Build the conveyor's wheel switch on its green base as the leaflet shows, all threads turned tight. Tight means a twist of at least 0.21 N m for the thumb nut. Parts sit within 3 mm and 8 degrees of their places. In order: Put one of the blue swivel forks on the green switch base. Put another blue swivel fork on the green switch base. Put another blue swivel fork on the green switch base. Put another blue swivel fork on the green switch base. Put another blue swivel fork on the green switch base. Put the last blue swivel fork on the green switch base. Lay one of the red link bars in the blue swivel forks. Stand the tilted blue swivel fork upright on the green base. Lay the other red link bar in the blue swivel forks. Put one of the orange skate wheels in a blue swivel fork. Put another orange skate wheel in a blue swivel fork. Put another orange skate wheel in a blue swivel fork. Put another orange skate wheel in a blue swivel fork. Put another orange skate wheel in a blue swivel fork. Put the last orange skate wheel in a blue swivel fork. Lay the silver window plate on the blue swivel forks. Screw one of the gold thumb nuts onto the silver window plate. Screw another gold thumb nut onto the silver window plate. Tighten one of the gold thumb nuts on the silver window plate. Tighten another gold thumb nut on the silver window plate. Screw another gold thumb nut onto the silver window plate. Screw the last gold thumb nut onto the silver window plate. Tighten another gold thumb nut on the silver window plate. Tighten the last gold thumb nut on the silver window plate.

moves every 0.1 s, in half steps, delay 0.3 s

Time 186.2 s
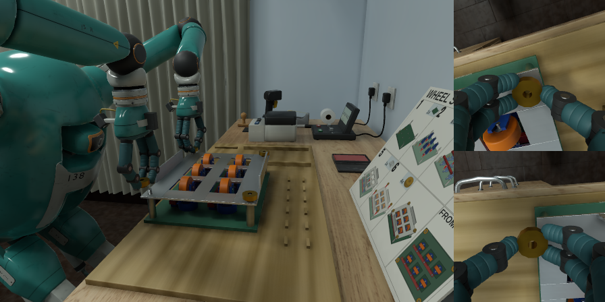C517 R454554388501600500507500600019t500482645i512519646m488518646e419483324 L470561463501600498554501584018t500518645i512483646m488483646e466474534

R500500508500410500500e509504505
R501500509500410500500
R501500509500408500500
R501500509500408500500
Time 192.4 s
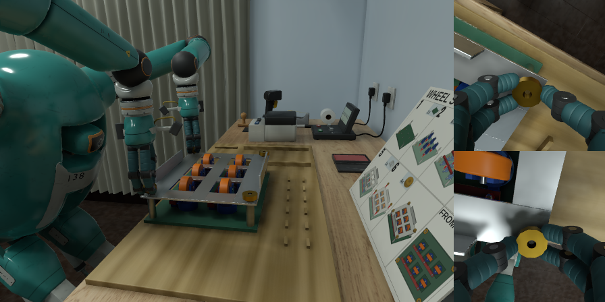C517 R456560394504600499501499400019t500482645i512519646m488517646e425476332 L470561463502600499478501597018t500518645i512483646m488483646e471489537

R506502500501480503500t500498500i500502500m500502500 L500504500501482503500t500502500i500498500m500498500
R504502499501448503500t500497500i500503500m500503500 L500504500501446503500t500503500i500497500m500497500
R502502501502414501500t500497500i500503500m500503500e503510497 L500504500499412502500t500504500i500496500m500496500
R500500500503392499500i500502500 L500500500499392502500i500497500
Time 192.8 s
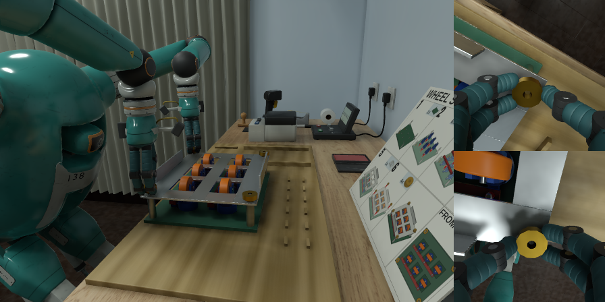C517 R456560394500600499506499400022t500480645i512520646m488519646e425477332 L470562463501600500474501597021t500520645i512481646m488481646e471489537

R498500499503384499500e500510494 L500498500500384500500i500497500e497486497
R498500499500382500500t500499500m500502500 L499500497500382500500t500501500
R498500499500380500500t500499500 L499500497498382499500t500501500m500499500e496488499
R498500499502380501500t500498500i500501500m500502500 L501500498498380499500i500499500
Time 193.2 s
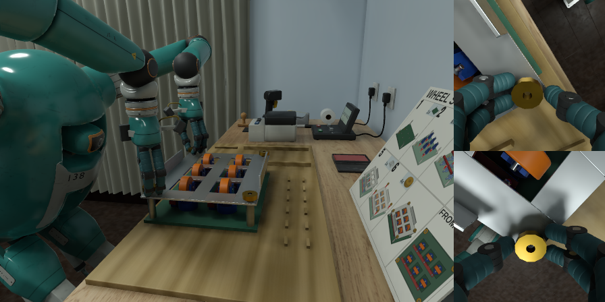C517 R457560394500600500566500425028t500477645i512523646m488522646e426479331 L469562463499600500420499560029t500524645i512478646m488477646e471488536

R501500498502380501500e498510493 L500498500499380502500e497488497
R501500498502382501500 L501500498499380502500
R503500499503382499500 L503500499500380500500t500501500
R501500498502380501500e500510494 L503500499500382500500e497488495
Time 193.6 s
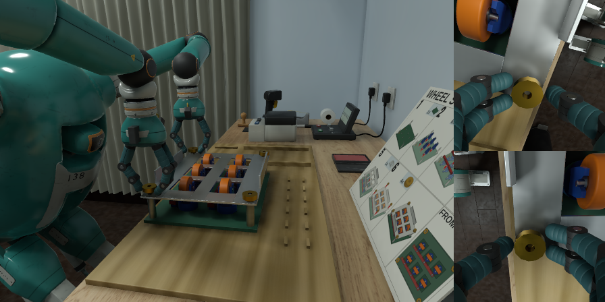C517 R456560394500600500600500493030t500476645i512523646m488523647e426482329 L469562463500600500401500486031t500525645i512476646m488476646e471486536

R501500498500380500500 L501500498498382499500
R502500501501382498500 L500500500498380499500e495486496
R502502501502382501500 L502500501499380502500
R500500500502380501500e501506498 L502500501499382502500
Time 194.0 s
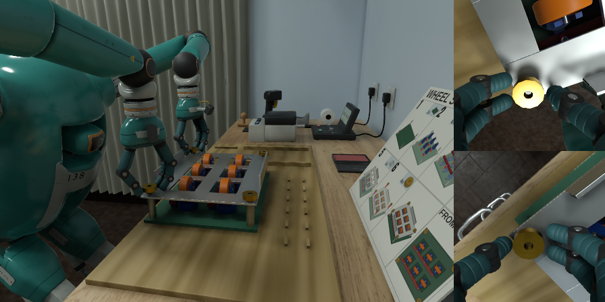C517 R456560394500600500560500580032t500475645i512524646m488524647e426485328 L470562463500600500458500409032t500525645i512476647m488476646e470483535

R502500501502380501500 L502500501500382500500
R502500501501382498500 L500500500500380500500e497486497
R502500501501382498500 L500500500499380502500
R500500500502380501500e503510499 L502500501499382502500e495486496
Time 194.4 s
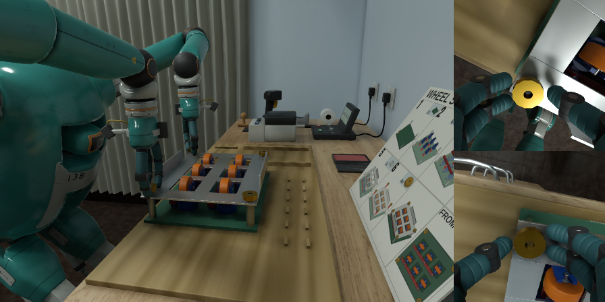C517 R457560394500600501475499597032t500475645i512524646m488524647e426487327 L470562463500600500544500410032t500526645i512476647m488476646e470481534

R501500503502380501500 L501500503500382500500
R501500503500382500500 L499500502500380500500
R499500502501382498500e504508499 L500500500498380499500e495486496
R499500502503380499500 L500500500498382499500
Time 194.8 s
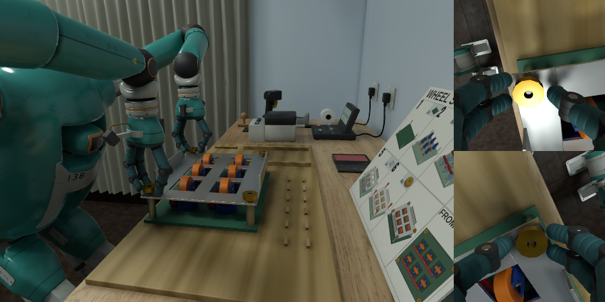C517 R457560394500600501414500551032t500475645i512524646m488524647e427489327 L470562463500600500595500468032t500526645i512476647m488476646e469479534

R500500500502384501500t500503500i500496500m500496500e503506499 L499500502499384502500t500497500i500504500m500503500e493484496
R500502500500398500500t500504500m500495500 L499500502499400502500t500496500i500505500m500504500
R499500502500418500500i500496500 L500500500500424500500m500504500
R499500502500452500500t500504500i500496500m500498500 L500500500500456500500t500496500i500505500m500504500
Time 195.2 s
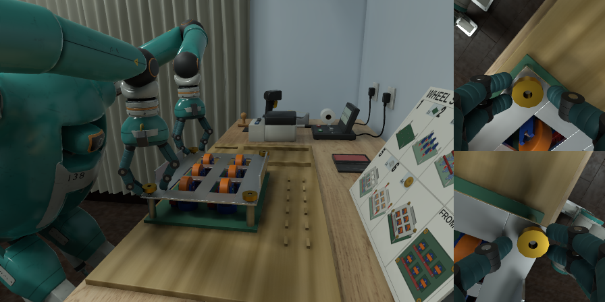C517 R457560394500600500410500456032t500475645i512524646m488524647e428492327 L470562463500600500578500562032t500526645i512476647m488476646e468475533

R502500501502486501500t500504500i500501500m500501500 L500500500500488500500t500496500i500504500m500504500
R502500501500514500500t500504501i500501500 L500500500500518500500t500499500i500499500m500504500
R502500501500538500500t500507498i500492498m500492498e499494502 L500500500500542500500t500491497i500508497m500507498
R500500500500572500500t500518492i500482494m500481494 L502500501500574500500t500481492i500516494m500513495
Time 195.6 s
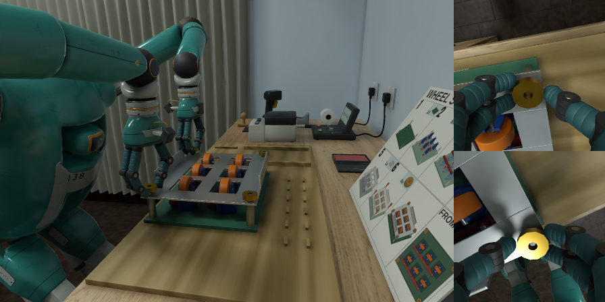C517 R457560394499600499441499419025t500479645i512522647m488520647e428493327 L470562463500600501542500591024t500522645i512480647m488480646e467474532

R501500498498602499500t500521489i500479492m500479492e496488501 L502500501500604500500e503508503
R501500498498616499500t500516492i500483494m500484494 L500500500500616500500t500482492i500516494m500513495
R500500500498618499500t500515493i500485495m500486495e497490501 L501500498501618498500t500483493i500515495
R500498500500618500500t500514493i500486495m500487495 L501500498501620498500t500484493i500514495m500512495
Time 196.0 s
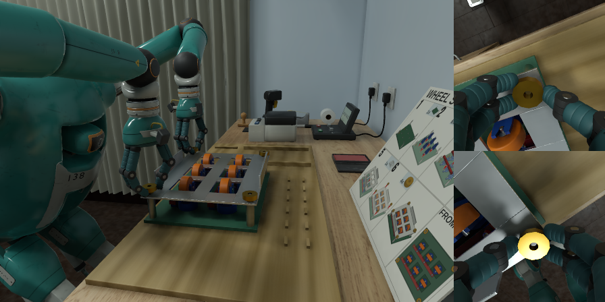C517 R457560394499600500421500439020t500483645i512521647m488520647e428492327 L470562463500600500568500574019t500519645i512482646m488483646e468476533

R500498500500620500500t500517493i500485495m500486495e495486503 L500500500501620498500e504510501
R500500500500620500500t500519491i500482494m500484494 L500500500501620498500
R499498502498618499500t500523488i500480492m500481492 L498500499501620498500
R499498502497618501500e498486506 L498500499503618499500e505510504
